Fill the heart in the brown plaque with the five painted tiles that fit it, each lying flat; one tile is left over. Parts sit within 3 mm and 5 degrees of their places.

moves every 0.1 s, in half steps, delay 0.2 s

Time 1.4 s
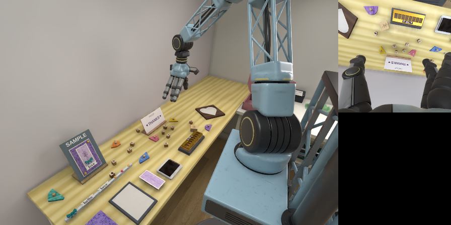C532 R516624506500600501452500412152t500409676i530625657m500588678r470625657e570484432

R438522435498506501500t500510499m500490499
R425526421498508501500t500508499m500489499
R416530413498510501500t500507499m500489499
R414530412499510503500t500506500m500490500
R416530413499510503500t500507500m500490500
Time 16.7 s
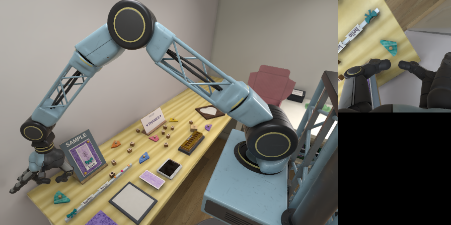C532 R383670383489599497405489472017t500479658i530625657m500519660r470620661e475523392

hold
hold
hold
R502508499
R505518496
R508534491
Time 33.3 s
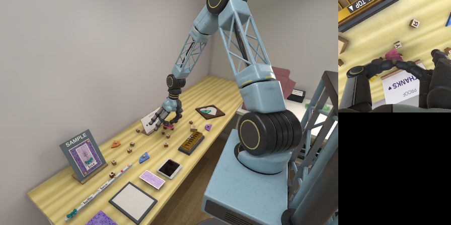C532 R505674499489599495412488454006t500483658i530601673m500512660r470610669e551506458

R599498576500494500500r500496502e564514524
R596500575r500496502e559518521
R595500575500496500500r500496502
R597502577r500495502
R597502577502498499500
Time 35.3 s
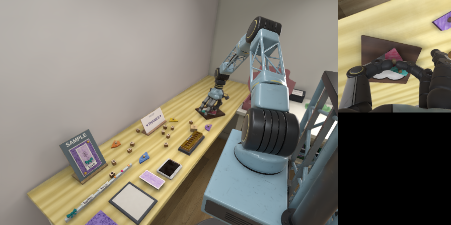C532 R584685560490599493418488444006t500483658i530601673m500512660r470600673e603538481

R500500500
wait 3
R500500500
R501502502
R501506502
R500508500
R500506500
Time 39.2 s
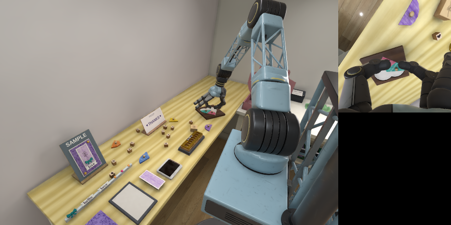C532 R580673546488599500401488497017t500479658i530624657m500519660r470622659e597520471

R483492438497570499500r500504496
R483494438497570499500
R480494437500570500500
R484494440500566500500
R485492450497556499500
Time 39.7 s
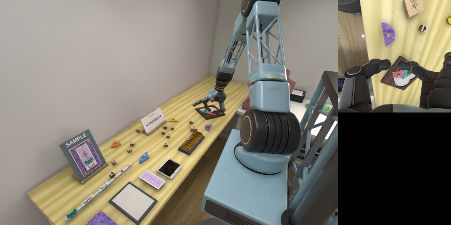C532 R575672530490599508421487560017t500479658i530624657m500519660r470622659e584507462

R488494460497546499500
R491496471499532498500
R495498485500518500500
R498500492500508500500
R499500498
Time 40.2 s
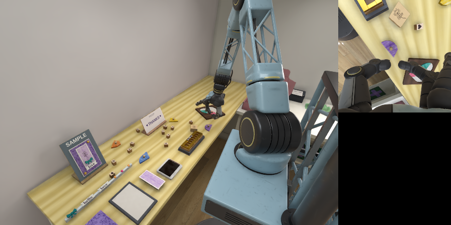C532 R572670519494599512455487588017t500479658i530624657m500519660r470622659e572501456

hold
hold
hold
R499514498
R497528497
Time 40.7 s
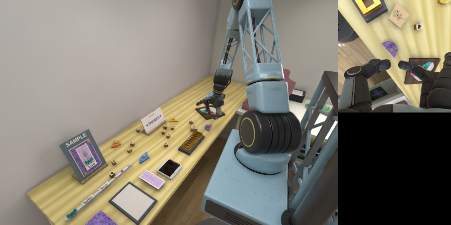C532 R571670518495599512457487589017t500479658i530624657m500519660r470622659e571500455

R495552497
R494568495
R494570495
R497556499
R499538498
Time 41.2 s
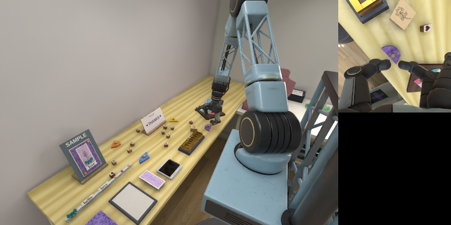C532 R570684517495599511457488589017t500479658i530624657m500519660r470622659e573509465

R499522498
R500510500500500500500
hold
hold
hold
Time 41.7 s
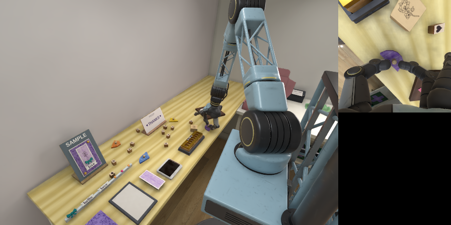C532 R570690517495599511457488589017t500479658i530624657m500519660r470622659e574514468

Rt500504500m500497500r500503498
Rt500505500m500495500
hold
Rt500504500m500495500
Rt500503500m500495500
Rt500503500m500495500
Rt500499499m500499499
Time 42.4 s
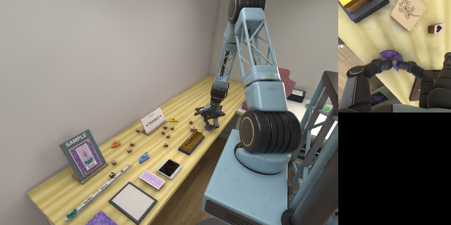C532 R570690517495599511457488589008t500483658i530624657m500514660r470624657e574514468

Rt500501498i500496503m500497497r500496503
Rt500502498i500493506m500496497r500493506
Rt500503498i500492506m500496498r500493506
R500494500t500503499i500492506r500492506
R500482500i500492506r500492506
R501466502500502500500i500493505r500492506
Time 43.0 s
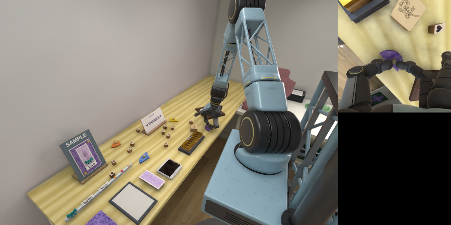C532 R570690517495599511457488589006t500483658i530619661m500512660r470619661e574514468

R500448506500504500500i500493505m500495498r500492505
R499442525500514500500i500492505r500492505e463468470
R500446552500528500500i500492505r500493504
R498460582498542501500i500492504r500493504
R502474606499554498500
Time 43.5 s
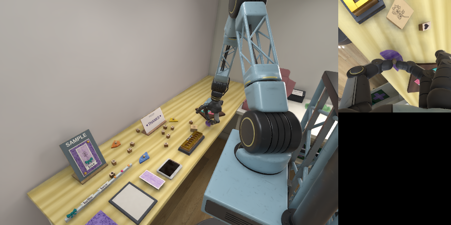C532 R571680520495599512462487591006t500484658i530608669m500512660r470607670e570507462

R502486621499560498500
R501494623499562498500
R502500623502562499500
R501502619504560499500
R500508602502554499500
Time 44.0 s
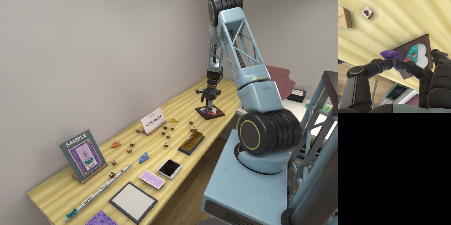C532 R571673548501599511511489599006t500484658i530600673m500512660r470601674e551517468

R500516582501542497500
R502530554502528499500
R502546527504514499500
R503548510
R501538502502500499500
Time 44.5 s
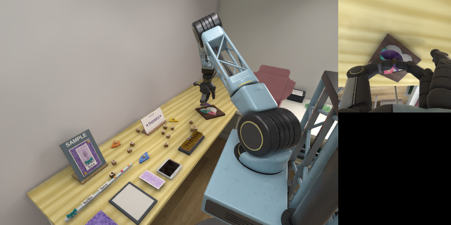C532 R571678573506599509553489584006t500484658i530600673m500512660r470601674e540541479

R500520500
R501510497
hold
hold
hold
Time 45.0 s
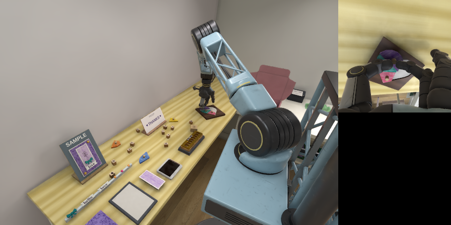C532 R571685574507599510554488583006t500484658i530600673m500512660r470600674e541544481

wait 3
R503500501
R504500501
R506502500
R506502500
R504504499
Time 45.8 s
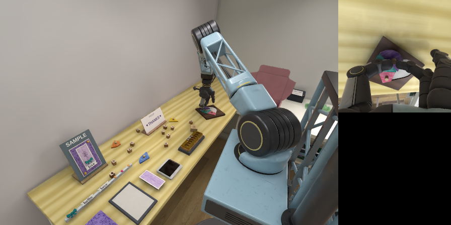C532 R572685574507599510554488583006t500484658i530600673m500512660r470600674e541544481

R500504500
R500506500
R500504500
R501502497
R501500496
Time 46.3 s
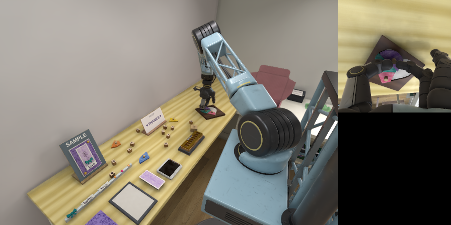C532 R573687574507599510554488583006t500484658i530600673m500512660r470600674e542545482

R501502496
R499506498
R497506499500502500500
R497506499
hold
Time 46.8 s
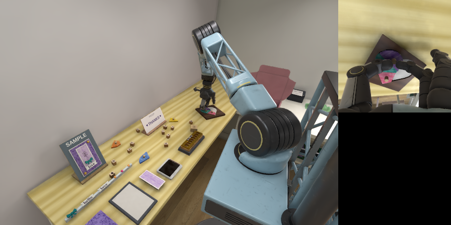C532 R573687574507599510554488583006t500484658i530600673m500512660r470600674e542545482

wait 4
R500500500t500502499m500498499
Rt500500501m500499500
Rt500499500m500501500
hold
R500500500t500498500m500502500
R500496500t500498500m500502500
R500488500t500495500i500504498m500506500r500504498
R500476500t500496500i500513493r500514492
R497460499i500515491r500516490
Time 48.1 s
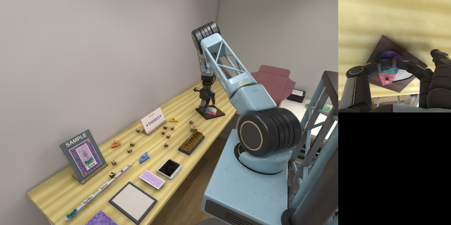C532 R573688574507599510554488583009t500482658i530600673m500514660r470600674e541545482

R492448494i500514490r500515489
R474450483i500513491r500511491
R454460472500498500500r500509493
R428474455500496500500i500506496
R411484444500496500500i500503498e440466454
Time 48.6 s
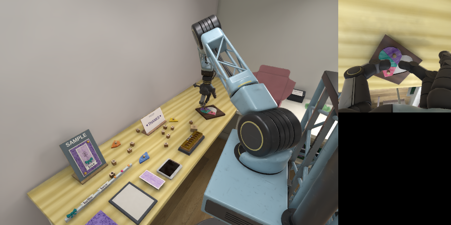C532 R570677572507599511555487583017t500478658i530618662m500519660r470618662e540538477

R401488437498496501500r500501499
R396492436497496499500
R398492435499496498500
R398494433500496500500
R398492435498496501500
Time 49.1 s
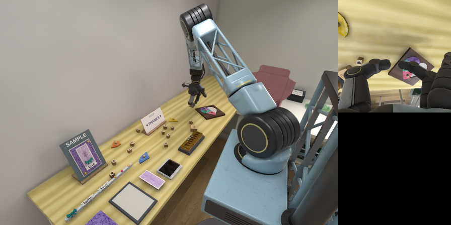C532 R546673557506599511551487585018t500478658i530624657m500519660r470624657e525528465

R403492438498496501500
R414492447498496501500
R432494456
R454498472500498500500
R472498484500498500500
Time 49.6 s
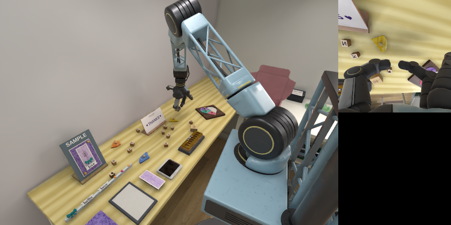C532 R520671540506599511548487587018t500478658i530625657m500519660r470625657e511522450

R485498492
R495498497
hold
hold
hold
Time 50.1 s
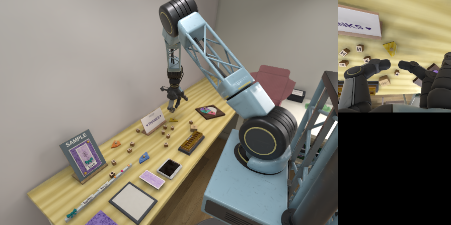C532 R512670536506599511547488587018t500478658i530625657m500519660r470625657e507521446

R500508500
R498520501
R496536501
R494550502
R496560499
R496560499
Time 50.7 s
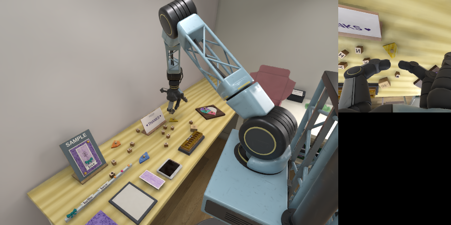C532 R512674536506599511547488587018t500478658i530625657m500519660r470625657e506523448

R497550499
R500536500
R500522500
R500514500
R500508500
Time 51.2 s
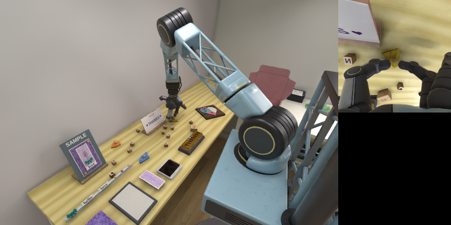C532 R511689536506599511547488587018t500478658i530625657m500519660r470625657e504532453

hold
hold
Rt500502500m500498500
Rt500505500m500495500
Rt500505500
Rt500505500m500495500
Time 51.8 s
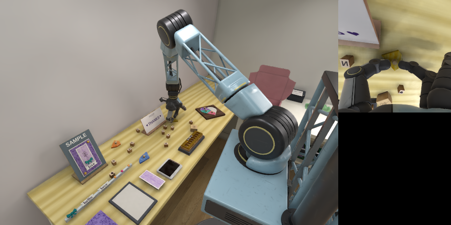C532 R511691536506599511547488587016t500479658i530625657m500518660r470625657e505533454

Rt500504500m500495500
Rt500504500m500495500
Rt500500499m500498499
Rt500501498i500496503m500496497r500495504
R500500500i500493506m500495496r500493506
R500488500t500503498i500493506m500494497r500493506e493496492
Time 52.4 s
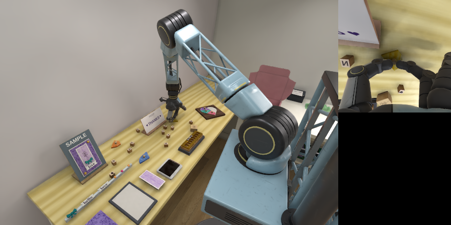C532 R511690536506599511547488587007t500483659i530624657m500513661r470625657e505533454

R502474499i500492506r500492506
R505458503500498500500i500492506m500496499r500492506
R515448508500496500500i500492506r500492506
R538448522500488500500i500492505r500492505
R563456535500480500500i500493504r500492505
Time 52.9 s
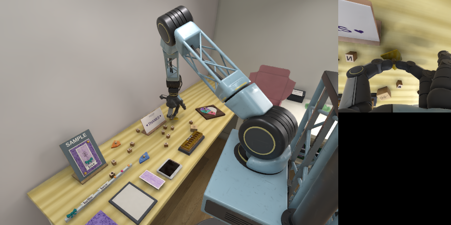C532 R512682537505599511546487588006t500483658i530612667m500512660r470612667e506528451

R586466549498472501500
R599476555498468501500i500495503m500495498r500494503
R604484560500466500500i500494503
R607492561500466500500
R609496560500466500500
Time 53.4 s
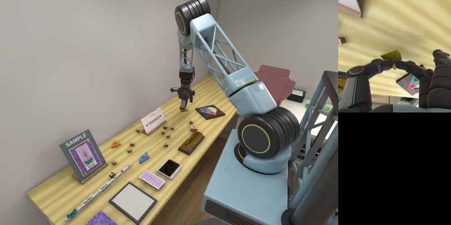C532 R535674550503599512521488597005t500483658i530603672m500512660r470602673e526522461

R609500560500466500500
R609500560501466502500
R607500561501466502500
R606500559501466502500
R601504557500468500500e582534535
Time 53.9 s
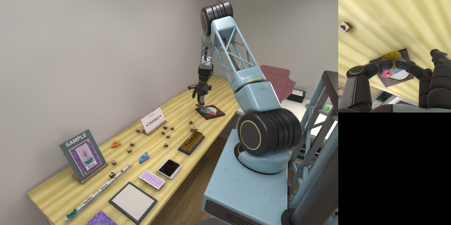C532 R562673565499599512492488599005t500483658i530600674m500512660r470601673e548525472

R586512549502474499500t500504498r500499501e568536529
R564522537503478501500e556536526
R538536522503488501500e536536522
R518546509502496499500
R505540503
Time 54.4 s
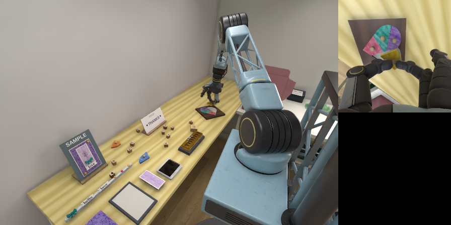C532 R585678578495599511466488593005t500483658i530600674m500512660r470600674e570536483

R500526500
R499512498500500500500
R497506499
hold
hold
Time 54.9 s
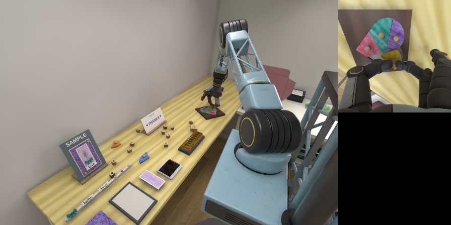C532 R586685578496599511466488593005t500483658i530600674m500512660r470600674e571541485

hold
R500500500502504499500
R499500503500508500500
R497500505500508500500
R497502505500508500500
R499504503500506500500
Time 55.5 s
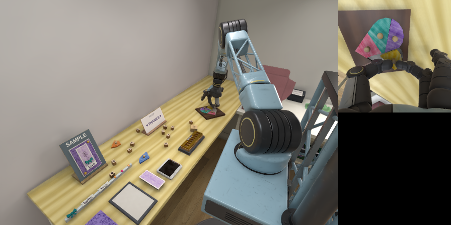C532 R586685579496599512469488594005t500483658i530600674m500512660r470600674e570541485

R500506500
R500508500
R498508501
R497504503
R495502506
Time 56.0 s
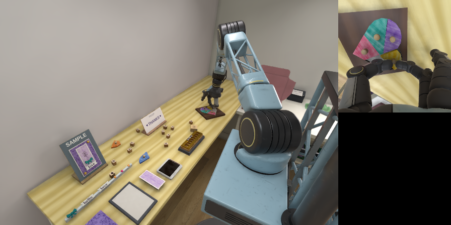C532 R586687579497599512472488595005t500483658i530600674m500512660r470600674e570543486

R495504504
R498506501
hold
hold
R500504500
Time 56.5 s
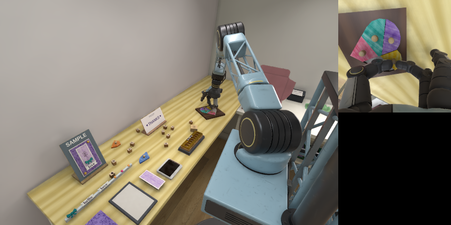C532 R585688580497599512472488595005t500483658i530600674m500512660r470600674e569544486

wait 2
R500502500t500502499m500497498
Rt500501500m500499500
Rt500499500m500501500
hold
R500500500t500498500m500502500
R500498500t500498500m500502500
R499486498t500494500i500502499m500506500r500502499
R499474498t500496500i500513493m500506500r500513492
R496458495i500516490r500516490
R490448488500502500500i500516489r500516489
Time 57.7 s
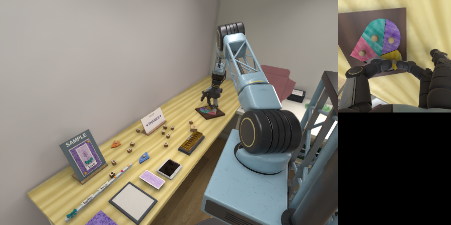C532 R585686580496599512472488595013t500480658i530601673m500516660r470601674e569542486

R471454467500506500500i500513490r500513490
R453466443500508500500i500510492r500509492
R436478421500510500500r500506495
R425486406497512499500r500504497
R419492400497514499500i500502499
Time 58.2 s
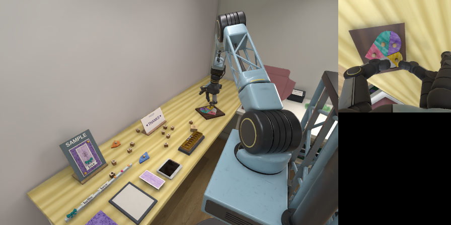C532 R577676571497599513477487596018t500478658i530622659m500519660r470622659e562527477

R417492400500514500500
R419494400498514501500
R419494400497514499500
R417496400497514499500e428464445
R419496400498514501500e430468442
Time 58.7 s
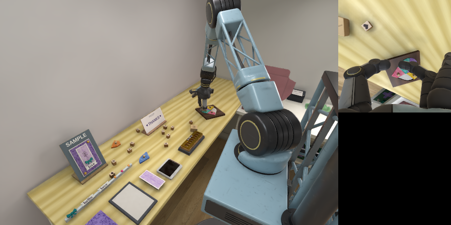C532 R557673547498599513489487598018t500478658i530625657m500519660r470625657e549515466

R419496402498514501500e435472440
R419498400497512499500
R419498400497512499500
R419498400500514500500
R420498403500514500500
